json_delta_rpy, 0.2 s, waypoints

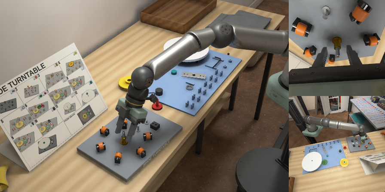R 829 -86 60, 41 8 -91, -20 98 0, 48. Base. Camera 1254 827 1003, -39 -69 -61, -87 50 -1

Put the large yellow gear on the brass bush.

{"arm": {"position": {"x": -9.9, "y": -17.4, "z": 30.0}, "rotation": {"roll": -0.3, "pitch": -0.6, "yaw": 0.1}}, "base": {"forward": -0.4, "left": -0.2, "turn_left": 0.0}}
